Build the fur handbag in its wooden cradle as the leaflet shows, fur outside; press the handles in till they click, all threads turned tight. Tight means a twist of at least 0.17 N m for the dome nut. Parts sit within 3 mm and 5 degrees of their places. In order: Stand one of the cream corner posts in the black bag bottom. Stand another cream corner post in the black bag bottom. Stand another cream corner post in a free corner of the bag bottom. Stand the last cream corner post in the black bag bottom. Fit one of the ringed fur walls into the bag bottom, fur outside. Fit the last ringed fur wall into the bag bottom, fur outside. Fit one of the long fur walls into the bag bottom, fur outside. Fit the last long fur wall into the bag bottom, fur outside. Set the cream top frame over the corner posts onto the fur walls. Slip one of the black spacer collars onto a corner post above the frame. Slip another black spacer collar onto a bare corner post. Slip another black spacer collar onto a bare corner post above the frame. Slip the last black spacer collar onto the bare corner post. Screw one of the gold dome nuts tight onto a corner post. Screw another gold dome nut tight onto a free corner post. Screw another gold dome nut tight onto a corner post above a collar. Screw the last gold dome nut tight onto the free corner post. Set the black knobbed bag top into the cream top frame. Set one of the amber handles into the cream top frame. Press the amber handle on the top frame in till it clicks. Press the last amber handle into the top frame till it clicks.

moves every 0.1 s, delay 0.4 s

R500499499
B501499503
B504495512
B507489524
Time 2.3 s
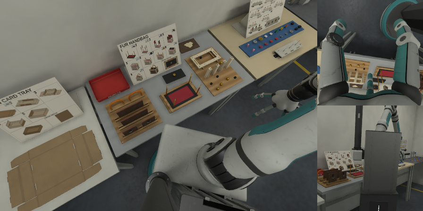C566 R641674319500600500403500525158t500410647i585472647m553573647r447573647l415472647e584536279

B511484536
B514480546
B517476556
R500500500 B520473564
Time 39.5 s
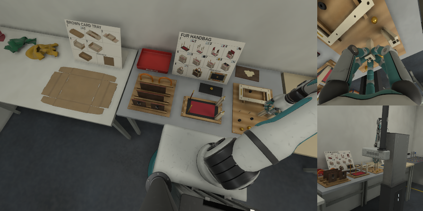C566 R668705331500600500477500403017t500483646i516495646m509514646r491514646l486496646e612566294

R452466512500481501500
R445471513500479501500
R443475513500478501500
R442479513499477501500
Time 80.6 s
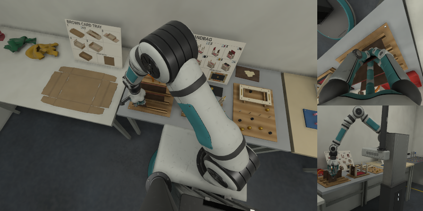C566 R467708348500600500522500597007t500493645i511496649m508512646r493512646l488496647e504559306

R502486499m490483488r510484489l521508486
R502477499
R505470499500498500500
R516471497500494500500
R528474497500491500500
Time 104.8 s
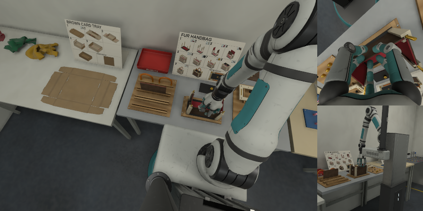C566 R570702330493599490522512597032t500476646i523493646m514520647r486519646l477493647e566544306

R467490519504463503500
R462492521504458503500i501500500l499500500
R461494521504456503500
R461497521504456503500
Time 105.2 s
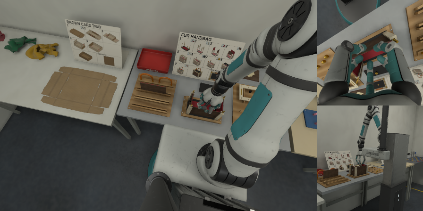C566 R565692333493599490502510599041t500471646i527491647m517523647r483523646l473491647e561538299

R461498521503456503500
R461498522503456503500
R462499522504456503500
R462500521504456503500
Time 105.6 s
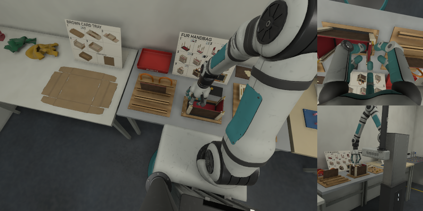C566 R549690343495600492442503581043t500470646i528491647m517524647r482524646l471491647e552537299

R461501521503456502500
R461502521503456502500
R462503521503456502500
R462503521503456501500
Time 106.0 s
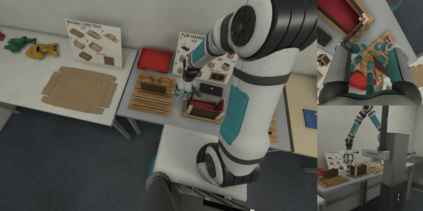C566 R532689353497600494404498527043t500470646i528491647m517524647r482524646l471491647e543540303

R462504521503456501500
R461506521502456501500
R462508521502457500500
R466511519502461500500
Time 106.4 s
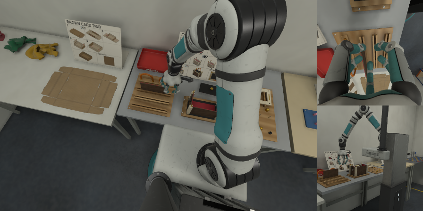C566 R515691364498600496408497460043t500470646i528491647m517524647r482524646l471491647e535545308

R472512516502467501500
R482512510502478501500
R491510504501489500500
R497505500501496500500
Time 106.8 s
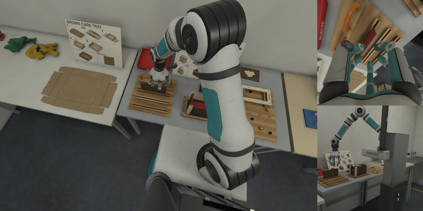C566 R498694373500600498452498412043t500470646i528491647m517524647r482524646l471491647e525552313

hold
hold
hold
R501503500500501501500
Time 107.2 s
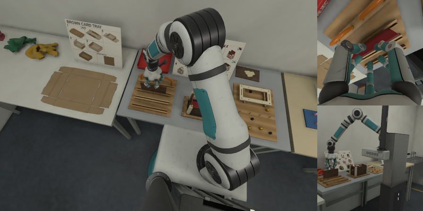C567 R491700378501600499479499402043t500470646i528491647m517524647r482524646l471491647e520559317

R502508501
R502513501500501501500
R501516500
R501514499
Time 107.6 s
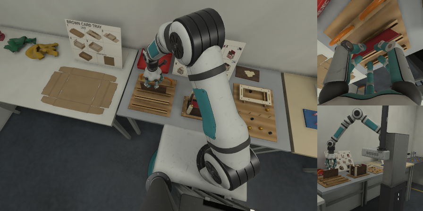C566 R491700378500600500479500402043t500470646i528491647m517524647r482524646l471491647e519560318

R500509498
hold
R501500499
hold
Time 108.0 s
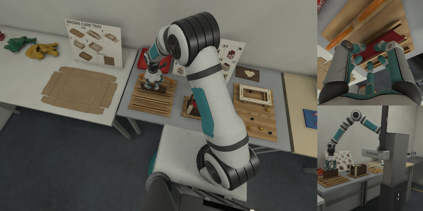C567 R491706378499600499477499403043t500470646i528491647m517524647r482524646l471491647e519563320

R501499499t500503500i496501500m498496500r502497500l503501500
Rt500505500i495502500m497495500r503496500l505502500
Ri495502500m497495500
Rt500505500i495502500m496495500r503496500l505502500
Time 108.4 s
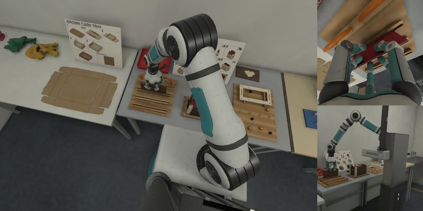C566 R491708378499600500477499403043t500470646i528491647m517524647r482524646l471491647e518565321

Rt500505500i495502500m496495500r503496500l505502500
Rt500505500i494502500m496495500r503496500l505502500
Rt500505500i494502500m496495500r503496500l505502500
Rt500505500i494502499m496495499r503496500l506501500
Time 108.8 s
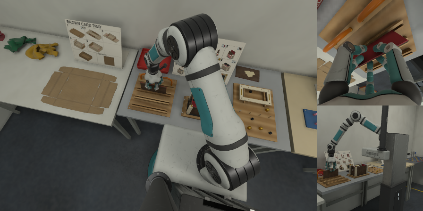C567 R491708378499600500477499403034t500475646i524492647m515519647r485521647l476492647e518565321

Rt500505500i494502499m496495499r503496500l506501500
Rt500505500i494502499m499499499r503496500l506502499
Rt500505500i494502500m500499499r503495500l506503499
Rt500505500i494503499r503495499l506503499
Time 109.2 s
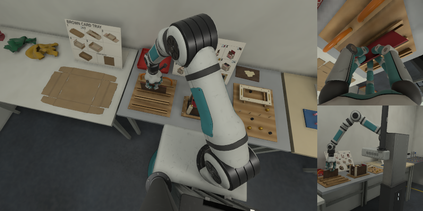C567 R491708378499600500477499403022t500481647i518494647m510514648r488516647l481494647e518565321

Rt500505500i493503499r500499499l506503499
Rt500505500i492503499l507503499
Rt500506500i491504501l508503499
Rt500506499i491503500l509503501
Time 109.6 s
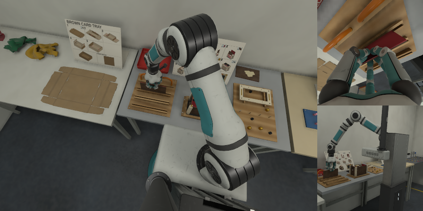C567 R491708378499600500477499403014t500487647i513495648m509514647r491513648l486495648e518565321

Rt500504497i491503495m498495497r503495497l509503497
Rt500505496i491503492m497493497r504493497l508503493
Rl507502492
hold
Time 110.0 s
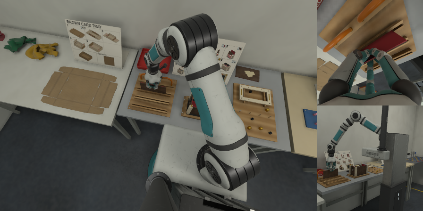C566 R491708378499600500477499403014t500490648i511497652m509515647r490515647l488496649e518565321

hold
Rt500504497
R501497499t500503498i492504495l507503496
R501492499
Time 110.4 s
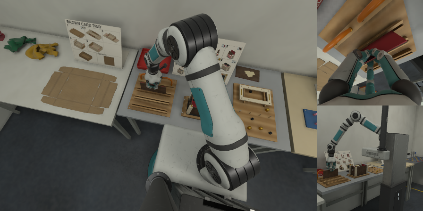C567 R491708378499600500477499403011t500491647i510497649m508514647r491514647l489496648e518565321

R501486499l506503496
R501477499501501500500
R503470498500503500500t500503498i493504495
R512469495500512500500
R523472493500523500500l506504496
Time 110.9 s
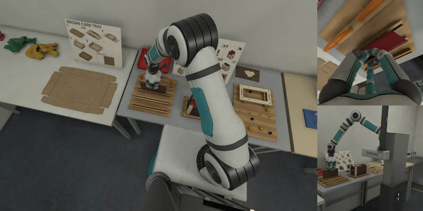C567 R491707378499600500477499403011t500491647i510496649m508513647r491513647l489496648e519564321

R533473490499534499500
R541473489499541499500t500503498
R544475488499544500500i493505496
R544476487499546500500l505504496
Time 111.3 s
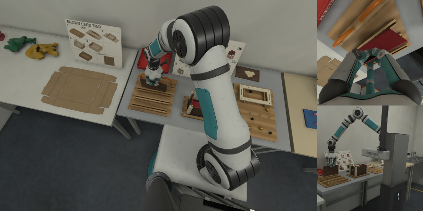C567 R493696378499600500469500405011t500491646i510496649m508513647r491513647l489496648e522557316

R544478487499546499500i494505496
R544480488499545499500l505504497
R544481488499545499500l505504497
R544481488499546499500
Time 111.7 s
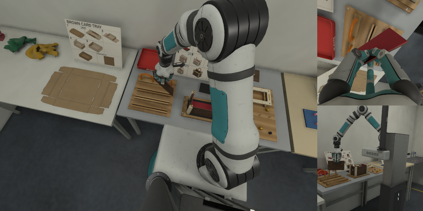C566 R509685373499600500422499438011t500491646i511496648m508513647r491513647l489496648e532546309

R544482487499546498500
R544484487499545498500
R544485488499545499500
R544486488499546499500
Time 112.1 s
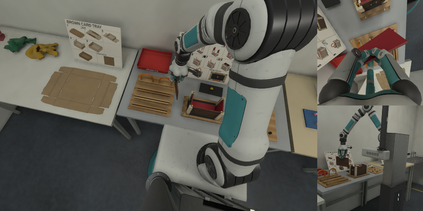C566 R528676368499600499400499502011t500491646i511496648m508513647r491513647l489496648e541538301

R544487487499546499500l504504497
R544489487499545498500i495505496
R543492488499544498500t500502498
R540496489500542499500l504505497
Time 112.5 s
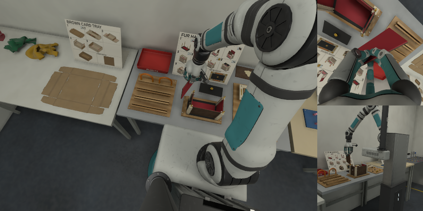C566 R547669363499600498425501566011t500491646i511496648m508513647r491513647l489496648e549534293

R533501490500534499500
R525507492499525499500
R514511495499514499500
R505511498500506499500
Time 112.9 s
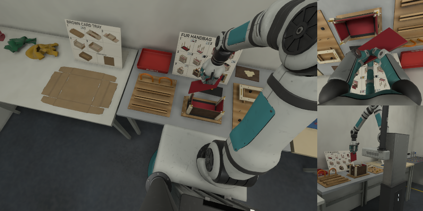C566 R566665358499600497484503599011t500490646i511496648m508513647r491513647l489496647e555531287

R501507498
hold
hold
hold
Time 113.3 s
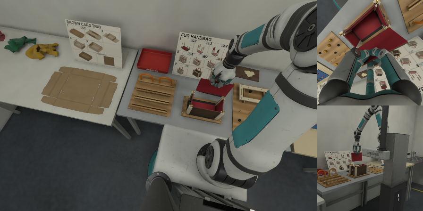C566 R577668355499600497523503597012t500490645i511496648m508513647r491513647l489496647e559532288

Ri495506496
hold
R500500499502499500500
R499504498505499499500i496506497
